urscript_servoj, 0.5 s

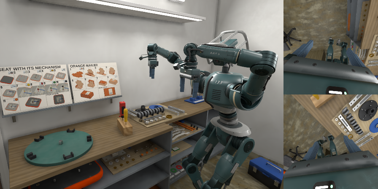R joints 141 43 -118 84 124 -103 46, 454 -269 1215, 0 0 -100, -17 -98 0, 81. L joints 142 39 -118 92 129 -98 45, 431 214 1202, 0 0 -100, 0 -100 0, 110. Torso joints 388. Base. Camera 895 964 1408, -27 -93 -25, -96 28 1
servoj([2.4562, 0.7438, -2.0578, 1.4608, 2.1647, -1.8009, 0.8026]) # right
rq_move(66) # right
servoj([2.4870, 0.6844, -2.0640, 1.5997, 2.2460, -1.7064, 0.7853]) # left
rq_move(0) # left
set_torso([0.388])
set_base([0.000, 0.000, 0.0000])

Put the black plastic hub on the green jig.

servoj([2.4543, 1.0171, -2.1959, 1.6051, 2.0003, -1.7201, 0.7839]) # right
rq_move(102) # right
servoj([2.4876, 0.6841, -2.0638, 1.5989, 2.2462, -1.7074, 0.7851]) # left
